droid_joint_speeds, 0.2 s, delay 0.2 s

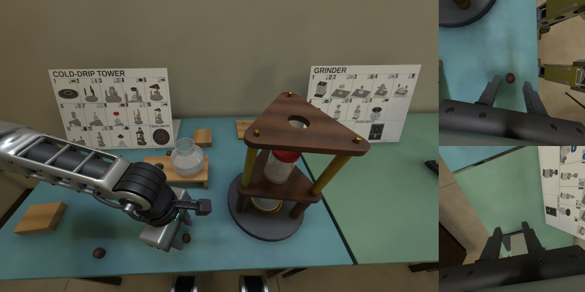R joints 129 64 -111 76 -88 110 -80, 439 -483 347, -1 -17 -99, 100 -4 0, 38. L joints 84 40 -113 136 -111 65 -7, 245 89 58, -6 -17 -98, -96 28 1, 45. Torso joints 341. Base. Head 0 46. Camera 121 0 495, 69 0 -72, 0 -100 0

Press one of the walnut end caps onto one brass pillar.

[0.00, 0.00, 0.00, 0.00, 0.00, 0.00, 0.00, 0.65, -0.03, 0.00, -0.02, -0.03, -0.04, -0.02, -0.01, 0.59, 0.000, 0.000, 0.000, 0.00, 0.00, 0.00]
